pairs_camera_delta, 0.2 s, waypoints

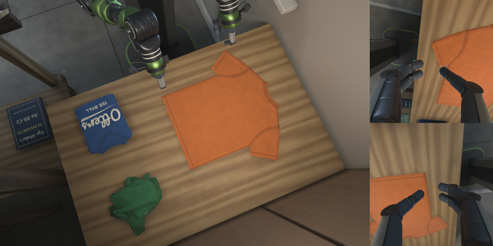R -96 -168 872, 0 19 98, -36 -92 18, 28, tips 0 -23 145, 12 22 147, -12 22 147. L 147 -330 904, 0 19 98, 46 87 -17, 32, tips 0 25 145, 12 -24 147, -12 -24 147. Base. Camera 973, 0 -19 -98

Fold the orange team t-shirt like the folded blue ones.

R: position x=+0 y=+5 z=+26 rotation rx=-0.1 ry=+0.1 rz=+0.0 grip=+1 thumb thumb_x=+0 thumb_y=+0 thumb_z=+0 index index_x=+0 index_y=+0 index_z=+0 middle middle_x=+0 middle_y=+0 middle_z=+0 | L: position x=+0 y=+5 z=+26 grip=+1 thumb thumb_x=+0 thumb_y=+0 thumb_z=+0 index index_x=+0 index_y=+0 index_z=+0 middle middle_x=+0 middle_y=+0 middle_z=+0 | base forward=+0 left=+0 turn_left=+0.0
